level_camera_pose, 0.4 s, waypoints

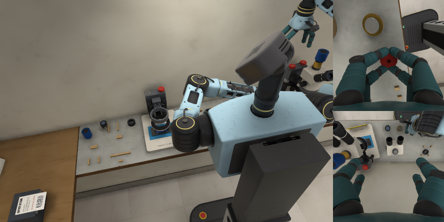R 487 585 883, 0 100 0, -98 0 -19, 101, tips 18 -59 131, 19 59 131, -19 59 131, -19 -59 131. L 363 979 768, 0 100 1, -8 1 -100, 0, tips 19 8 129, 19 -6 129, -19 -7 129, -19 7 128. Base. Camera 1875, -6 73 68, 100 8 0
R622646471500600500402500481101t500500500i500500500m500500500r500500500 L591745442500600501492501400000t500500500i500500500m500500500r500500500 B500500500

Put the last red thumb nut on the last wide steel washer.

Rt500499500r500500501 L571729440500600500486500401000t499494498i500510495m500510495r500490496
